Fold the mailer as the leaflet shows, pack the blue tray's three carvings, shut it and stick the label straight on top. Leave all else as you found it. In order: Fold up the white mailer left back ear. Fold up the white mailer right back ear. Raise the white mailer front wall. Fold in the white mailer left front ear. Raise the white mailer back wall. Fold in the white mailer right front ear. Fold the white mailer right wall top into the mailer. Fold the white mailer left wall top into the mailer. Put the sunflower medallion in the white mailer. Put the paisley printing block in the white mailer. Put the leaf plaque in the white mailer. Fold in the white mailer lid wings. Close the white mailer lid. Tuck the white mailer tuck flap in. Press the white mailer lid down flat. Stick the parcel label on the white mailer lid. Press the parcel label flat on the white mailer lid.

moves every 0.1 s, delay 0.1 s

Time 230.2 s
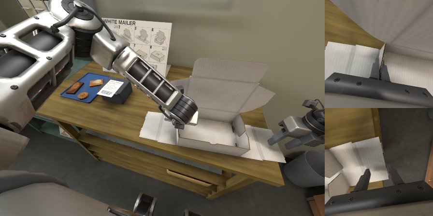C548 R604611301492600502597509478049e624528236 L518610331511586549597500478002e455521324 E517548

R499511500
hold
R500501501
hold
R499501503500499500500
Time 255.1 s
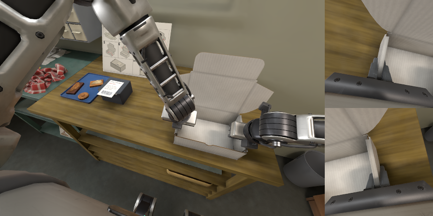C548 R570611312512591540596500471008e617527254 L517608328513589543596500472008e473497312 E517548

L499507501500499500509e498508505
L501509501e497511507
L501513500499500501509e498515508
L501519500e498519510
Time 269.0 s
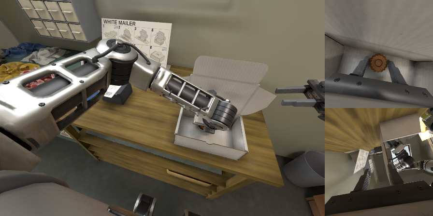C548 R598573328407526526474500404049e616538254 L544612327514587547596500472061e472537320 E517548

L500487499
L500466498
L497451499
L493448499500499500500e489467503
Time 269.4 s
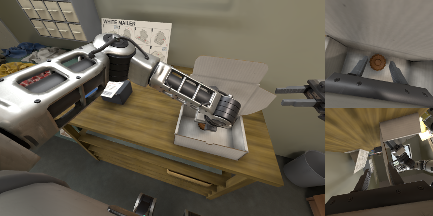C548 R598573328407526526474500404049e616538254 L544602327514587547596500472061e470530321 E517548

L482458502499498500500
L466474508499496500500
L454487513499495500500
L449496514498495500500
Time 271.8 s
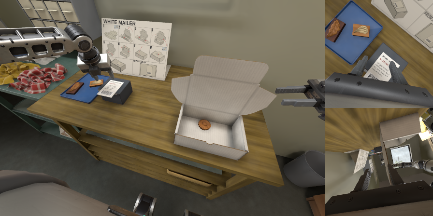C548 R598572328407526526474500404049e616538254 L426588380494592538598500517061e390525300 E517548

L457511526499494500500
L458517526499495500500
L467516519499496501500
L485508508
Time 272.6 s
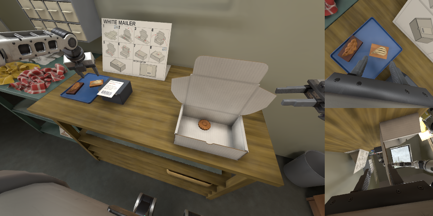C548 R598572328407526526474500404049e616538254 L406594393490593535596500527061e394528304 E517548

L496528516
L496534518
L497532515
L497525510
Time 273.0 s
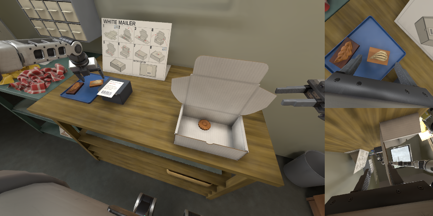C548 R598572328407526526474500404049e616538254 L404606399491593535596500527092e403536311 E517548

L498517506
L499508503
hold
hold
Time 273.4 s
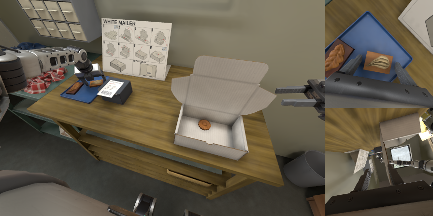C548 R598572328407526526474500404049e616538254 L404612401491593535596500527092e406539313 E517548

L500500500500500500460
L500500500500500500460
L500500500500500500460
L500500500500500500490
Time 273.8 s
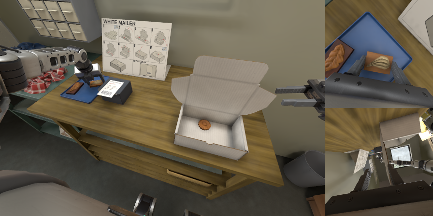C548 R598572328407526526474500404049e616538254 L404612401491593536596500527071e406539313 E517548

L500500500500500500490
L500500500500500500490
L500496500e500494501
L502477498
L505457496
L507449493
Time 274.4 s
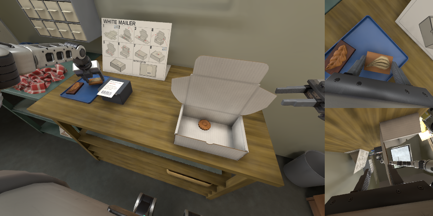C548 R598572328407526526474500404049e616538254 L405602400490593536596500527071e403533311 E517548

L511452490
L521465481499502500500
L531479472499504500500e482486482
L536491467500505500500
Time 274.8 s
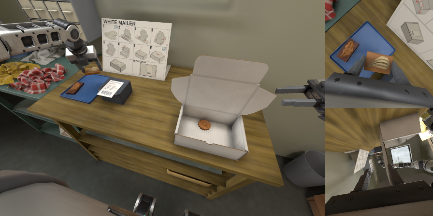C548 R598572328407525525474500404049e616538254 L414586392491593536597500524071e395525305 E517548

R500500500500501500500 L538498464500506500500
L538501463499506500500
L539501464499505500500
L539501464499505500500
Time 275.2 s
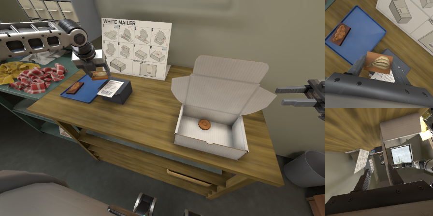C548 R598572328407525526473500404049e617538253 L431585376494593536599500516071e390524300 E517548

L539501464500506499500e498496497
L538500464500506499500e501495500
L539500463499506500500
L539501463499505500500
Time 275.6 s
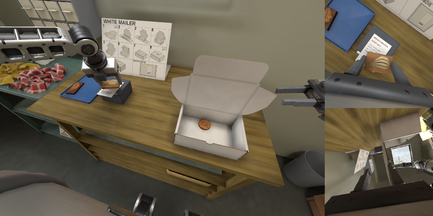C548 R598572328407525526473500404049e617538253 L448585360497593537600500507071e390523299 E517548

L538501464500505500500
L538500464500506500500
L539500464499506500500
L539500464499505500500
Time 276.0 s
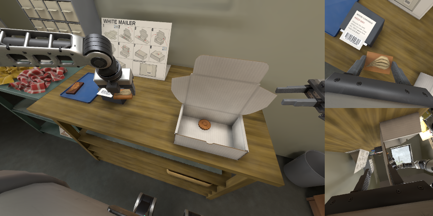C548 R598572328407526526473500404049e617537253 L465585343500593537600500498071e396522305 E517548

L538500464500505500500
L539500465500506499500e532492522
L541501468499506499500e538491523
L544501473499505500500e546492524
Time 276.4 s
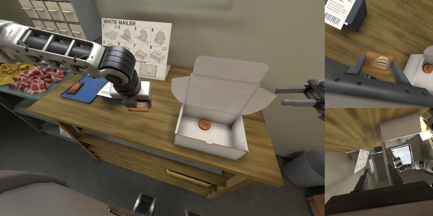C548 R598572328407525526473500404049e616538253 L482586328504593537600500490071e410519315 E517548

L547500477500505500500
L550499482500506500500
L551500485500506500500
L551500486500506499500
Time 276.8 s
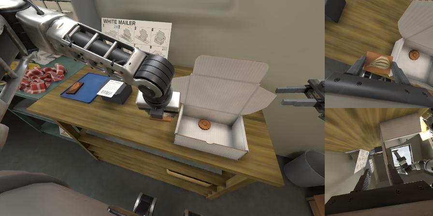C548 R598572328407526526473500404049e617537253 L504585319506593536598501482071e435517323 E517548

L551500486500505499500
L550502486500505500500
L548507487500506500500
L536523490500504499500e536512497
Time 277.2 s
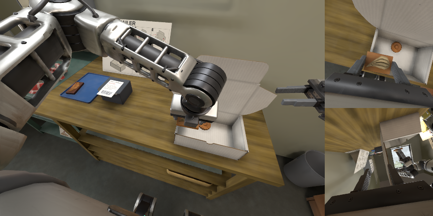C548 R598572328407526526473500404049e616537253 L526587312509593535597501474071e457519323 E517548

L521539494500502499500
L509548498
R500500500 L502549500
L499536500
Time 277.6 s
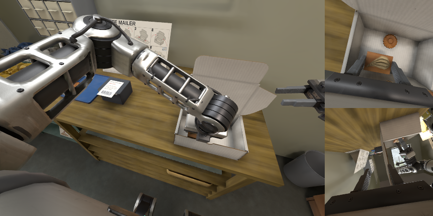C548 R598572328407526526473500404049e616538253 L532607311510593535596500472071e466531322 E517548

L499519500500501500500
L499508501
L500502500
hold
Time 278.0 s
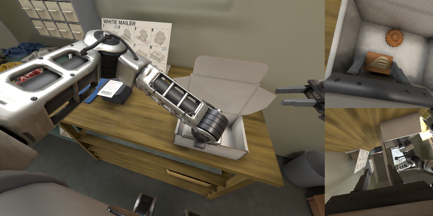C548 R598572328407525526473500404049e616538253 L532612311510593535596500472071e466534322 E517548

hold
L500500500500500500511
hold
hold
hold
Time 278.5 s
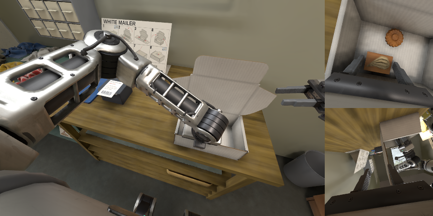C548 R598572328407525526473500404049e616538253 L532612311510593535596500472082e466534322 E517548

L500496500
L500476500
L500455500500499499500
L499446500499493497500
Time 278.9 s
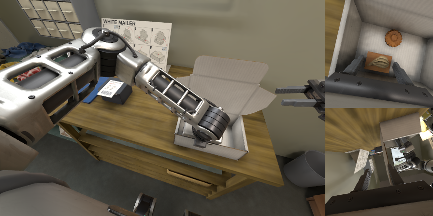C548 R598572328407525526473500404049e616538253 L532605311510593535596500472082e465528322 E517548

L499449500498484494500e493472499
L500469501497469489500e495486500
L500490501495456484500
L500500500495450482500
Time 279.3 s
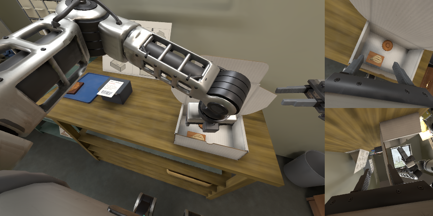C548 R598572328407525526473500404049e616538253 L532587311511593535599486507082e462522323 E517548

L500501500495449482500
L501501500495449481500
L496500502495452482500
L478497509497464487500
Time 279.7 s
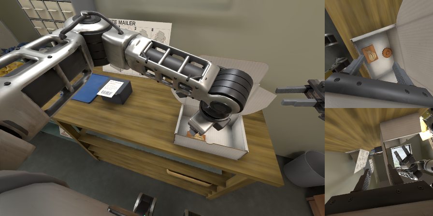C548 R598572328407525526473500404049e616538253 L531587311510593535559466574082e461529323 E517548

L459494516498477491500
L450495520499483493500e443498503
L449497522499484494500e440498498
L450499524499484494500e440502493
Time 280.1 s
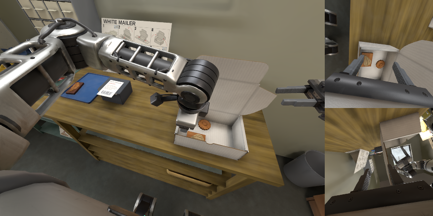C548 R598572328407525526473500404049e617538253 L514585318510593536523463590082e438529324 E517548

L450501524499484494500e441503487
L450502524499484494500
L451502524499484494500
L451501525499484495500
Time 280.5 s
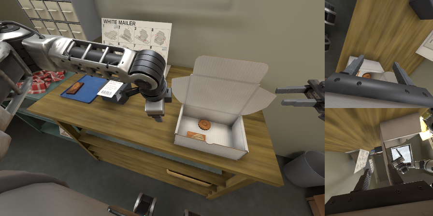C548 R598572328407525526473500404049e616538253 L492585329510592537496464593082e411531317 E517548

L450501525499484495500
L450501524499484494500
L450501524499484494500
L451501525499484494500
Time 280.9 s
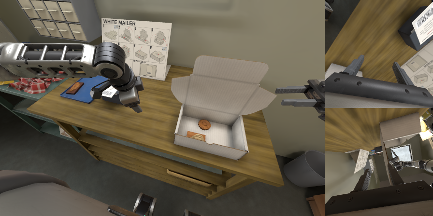C548 R598572328407525526473500404049e616538253 L469586340509592537470467590082e392532302 E517548

L451501525499484494500
L450501525500483494500
L450501525500483494500
L451502524499484494500
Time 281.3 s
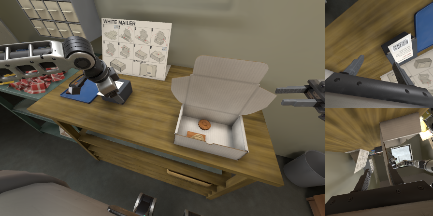C548 R598572328407525526473500404049e616538253 L447586352508592539446472579082e382532289 E517548

L451501524499484494500
L451501524499484494500
L451502524499484494500
L451503525500484494500
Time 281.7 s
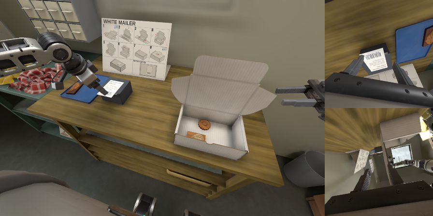C548 R598572328407525526473500404049e616538253 L425587363508592539425480563082e379531283 E517548

L451504525500484494500
L451507524499484494500
L451510524499484494500
L452513523499484495500e505501512
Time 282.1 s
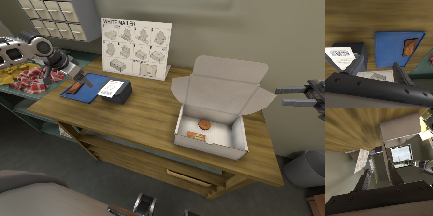C548 R598572328407525526473500404049e616538253 L404590374507592539410489543082e379532284 E517548

L452513524500483495500e508501516
L452512524500483494500e512504522
L455512522499485494500e516506524
L473508513500491497500
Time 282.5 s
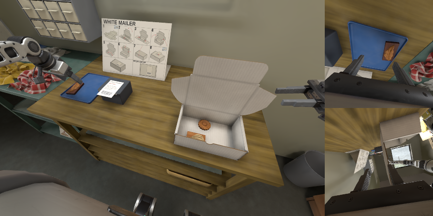C548 R598572328407525526473500404049e616538253 L382596384506592539402498520082e385534293 E517548

L492502505
hold
hold
hold
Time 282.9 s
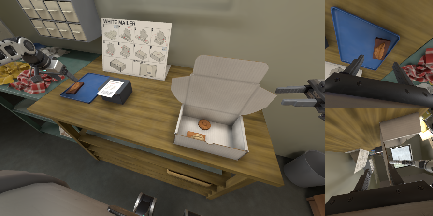C548 R598572328407525526473500404049e616538253 L378597387506591540401500515082e386534295 E517548

L500500499
L499507496498499500476
L499519492495499500500
L499527488493499501500
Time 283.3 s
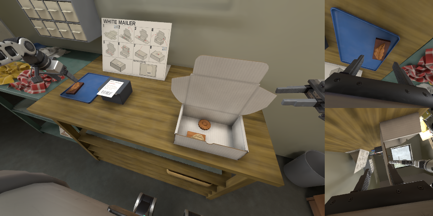C548 R598572328407525526473500404049e616538253 L378599386505592538401500514058e386535295 E517548

L498529486492499501500
L498522489494499501500
L500511495497499500500
hold
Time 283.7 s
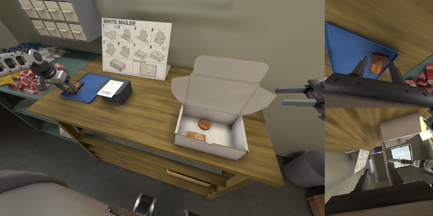C548 R598572328407526526473500404049e617538253 L377610381503596529401500512058e388537296 E517548

hold
hold
hold
L500505501
L500510500
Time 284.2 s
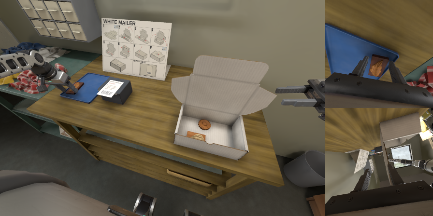C548 R598572328407525526473500404049e616538253 L377611381504596529401500512058e388538297 E517548

L500508500
hold
hold
hold
L499501500500500500460
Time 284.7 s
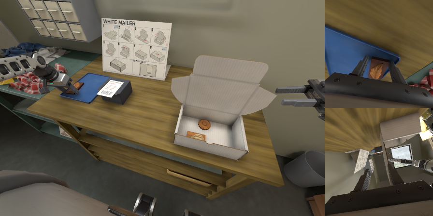C548 R598572328407525526473500404049e616538253 L377612381504596529401500512058e388539297 E517548

L500501500500500500460
L500501500500500500490
L500501500500500500490
L500501500500500500490
hold
L501490500
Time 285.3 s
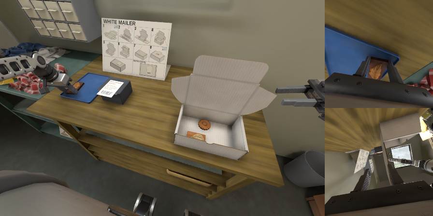C548 R598572328407525526473500404049e616538253 L377612381503596529401500512047e388539297 E517548

L501469500
L507456497
L517456491
L525462487
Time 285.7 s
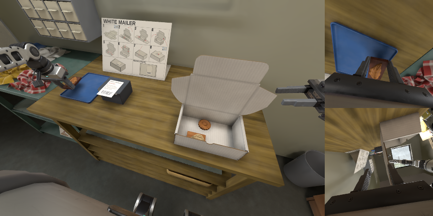C548 R598572328407525526473500404049e616538253 L380599380503596529401500512047e384533292 E517548

L531467484
L526477487
L513490494
L503498499
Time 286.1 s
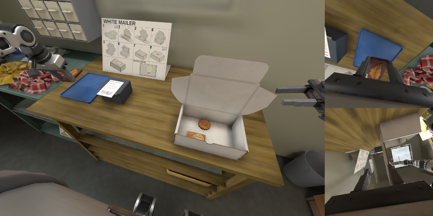C548 R598572328407525526473500404049e616538253 L390586374503596529401500512047e380531286 E517548

hold
hold
L522500490500501500500
L543500480500502500500
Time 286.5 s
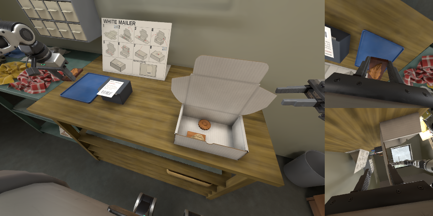C548 R598572328407526526473500404049e617538253 L392586373503596529401500512047e380531285 E517548

L550500476
L550500476500501500500
L550500477500502500500
L550500476
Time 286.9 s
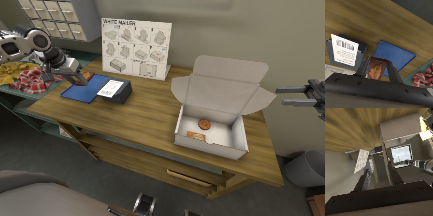C548 R598572328407525526473500404049e617538253 L414586362503596529401499514047e379531283 E517548

L550500476499502499500
Re500499500 L550500477e506497512
L550500477500501500500
L550499477500501500500
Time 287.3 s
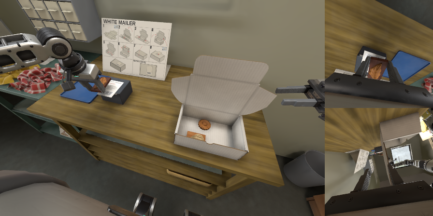C548 R598572328407525526473500404049e616538253 L436586352504596528401500516047e381531288 E517548

L550500476500502499500
L550500477500502499500
L549500477e524499531
L550500476500501500500e529497533
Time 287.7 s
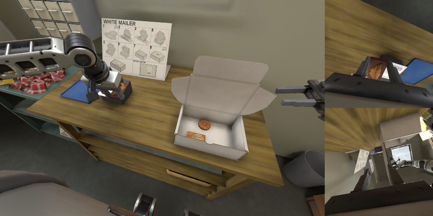C548 R598573328407526526473500404049e616538253 L458586341505596528402500519047e390531300 E517548

L550499476500502500500e533499533
L550499477e538501533
L550500479500501499500e545499532
L551500480500502500500
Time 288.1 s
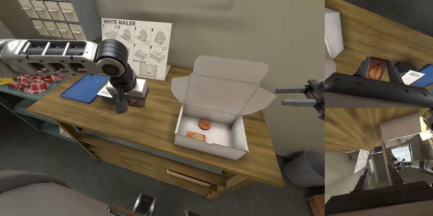C548 R598572328407526526473500404049e617538253 L480586330506596528402500521047e408530315 E517548

L552500483500502500500
L553500484
L553500485500501499500
L553499484500502499500
